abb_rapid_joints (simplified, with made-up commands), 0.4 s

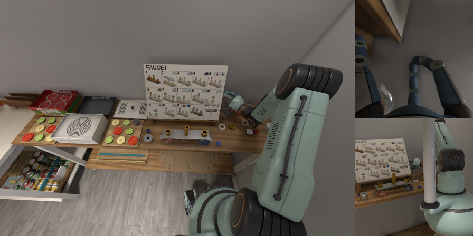R joints 33 53 106 -59 -79 34, 593 -165 113, 91 40 -9, 21 -25 95, 61, tips 0 -103 136, 6 1 145, -6 2 145. Torso joints 289. Base. Camera 43 202 689, 56 -7 -82, -12 -99 0
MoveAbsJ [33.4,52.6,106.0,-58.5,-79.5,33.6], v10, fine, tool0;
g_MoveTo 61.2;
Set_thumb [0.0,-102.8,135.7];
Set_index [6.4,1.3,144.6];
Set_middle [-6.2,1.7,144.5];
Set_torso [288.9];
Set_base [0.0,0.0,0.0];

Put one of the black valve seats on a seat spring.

MoveAbsJ [34.3,53.0,105.6,-59.1,-79.9,33.7], v30, fine, tool0;
g_MoveTo 56.1;
Set_thumb [0.0,-102.8,136.2];
Set_index [1.8,0.9,143.1];
Set_middle [-2.3,1.2,142.9];
Set_base [-0.1,0.0,0.0];
